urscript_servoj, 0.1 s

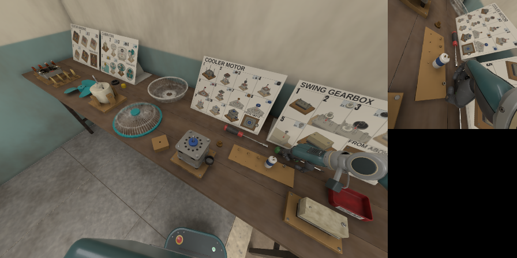R joints 89 90 -108 112 98 -34 -34, 455 -328 49, 12 -5 -99, 70 71 5, 11, tips 17 28 107, 17 66 108, 6 44 74, -10 40 66, -22 39 60. Torso joints 646. Base. Camera 128 11 563, 63 14 -76, 20 -98 0
servoj([1.5569, 1.5648, -1.8887, 1.9612, 1.7057, -0.5869, -0.5888])
rq_move(225)
set_thumb([0.017, 0.028, 0.107])
set_index([0.017, 0.066, 0.108])
set_middle([0.006, 0.044, 0.074])
set_ring([-0.010, 0.040, 0.066])
set_little([-0.022, 0.039, 0.060])
set_torso([0.646])
set_base([0.000, 0.000, 0.0000])

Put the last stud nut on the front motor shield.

servoj([1.5170, 1.4984, -1.9096, 1.9265, 1.6462, -0.5658, -0.5598])
rq_move(239)
set_thumb([0.017, 0.033, 0.105])
set_index([0.018, 0.062, 0.106])
set_middle([0.006, 0.044, 0.072])
set_ring([-0.010, 0.040, 0.064])
set_little([-0.021, 0.039, 0.058])
